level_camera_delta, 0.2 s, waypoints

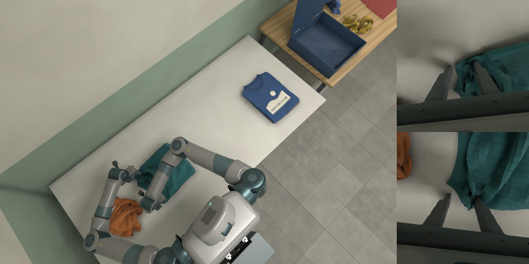R -243 1608 124, 11 99 9, 73 -14 67, 56. L -414 1604 288, 16 98 15, 72 -22 66, 50. Base. Camera 2425, -1 94 35, 100 1 0

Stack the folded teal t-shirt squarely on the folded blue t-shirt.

R503502504503500497486 L503501503505500495485 B500500500
